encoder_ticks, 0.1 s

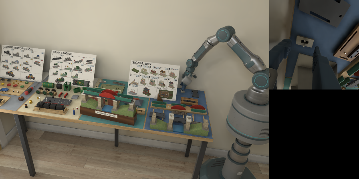R joints -34 50 100 22 26 -59, 486 360 47, -3 18 -98, -95 29 8, 66. Torso joints 248. Base. Camera -1169 1213 1102, 83 -21 -52, -21 -98 5
1659,2622,3189,2303,2346,1382,66,248,0,0,2048

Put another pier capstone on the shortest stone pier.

1659,2631,3187,2307,2342,1372,66,248,0,0,2048
